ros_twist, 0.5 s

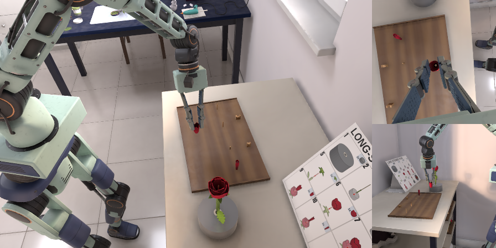R 480 194 959, 14 -34 -93, -90 -44 3, 19. Base. Camera 624 -424 1629, -19 66 -73, 98 20 -8

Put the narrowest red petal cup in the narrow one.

twist: {linear: {x: 0.089, y: -0.180, z: 0.095}, angular: {x: -0.01, y: -0.02, z: -0.34}}
gripper: {position: 0.013}
cmd_vel: {linear: {x: 0.000, y: 0.000}, angular: {z: 0.000}}
